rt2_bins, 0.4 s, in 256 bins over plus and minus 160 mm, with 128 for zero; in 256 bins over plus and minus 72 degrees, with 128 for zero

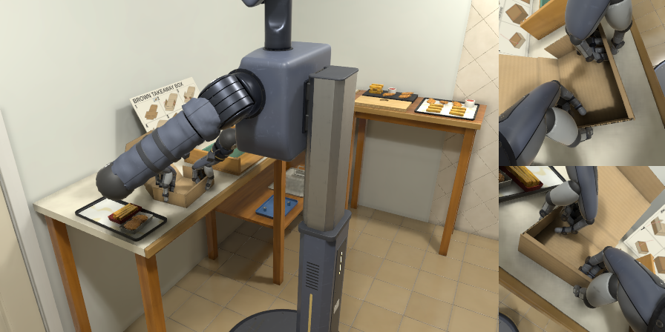R 363 -42 883, 0 -1 -100, 99 12 0, 5, tips 15 37 123, 22 54 121, 3 59 122, -13 53 115, -25 53 108. L 432 70 879, -9 23 -97, -37 89 25, 13, tips 14 -24 125, 16 -60 124, 6 -43 72, -10 -41 64, -21 -39 58. Base. Camera -468 1006 1591, 47 -77 -43, -86 -51 -2

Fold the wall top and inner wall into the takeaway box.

0 128 128 142 128 130 128 216 128 120 128 128 134 129 128 133 128 128 134 129 128 133 128 128 128 128 128 128 128 220 128 128 128 128 128 128 128 128 129 128 128 128 128 128 129 128 128 128
